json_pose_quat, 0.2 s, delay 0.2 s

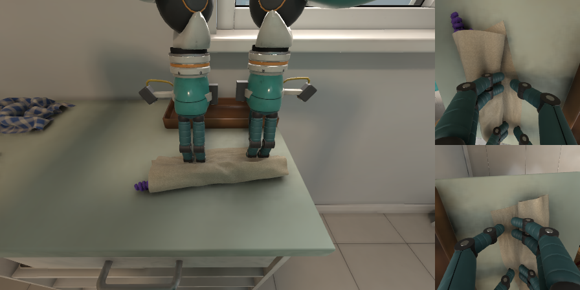R 441 -78 818, -14 0 -99, -99 2 14, 11, tips 0 -14 144, 12 14 146, -12 14 147. L 428 41 817, -16 0 -99, 99 -2 -16, 9, tips 0 13 144, 12 -13 146, -12 -13 146. Base. Head 0 42. Camera 191 0 1050, 74 0 -67, 0 -100 0
{"right": {"position": [0.441, -0.078, 0.818], "rotation": [0.049, 0.700, -0.711, -0.048], "gripper": 0.011, "thumb": [0.000, -0.014, 0.144], "index": [0.012, 0.014, 0.146], "middle": [-0.012, 0.014, 0.147]}, "left": {"position": [0.428, 0.041, 0.817], "rotation": [0.058, -0.710, -0.699, 0.056], "gripper": 0.009, "thumb": [0.000, 0.013, 0.144], "index": [0.012, -0.013, 0.146], "middle": [-0.012, -0.013, 0.146]}, "base": [0.000, 0.000, 0.000], "head": [-0.002, 0.733]}

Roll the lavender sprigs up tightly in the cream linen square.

{"right": {"position": [0.436, -0.079, 0.816], "rotation": [0.036, 0.701, -0.712, -0.036], "gripper": 0.040, "thumb": [0.000, -0.036, 0.145], "index": [0.012, 0.023, 0.146], "middle": [-0.012, 0.024, 0.147]}, "left": {"position": [0.423, 0.042, 0.815], "rotation": [0.046, -0.711, -0.700, 0.044], "gripper": 0.038, "thumb": [0.000, 0.035, 0.146], "index": [0.012, -0.022, 0.147], "middle": [-0.012, -0.023, 0.146]}}
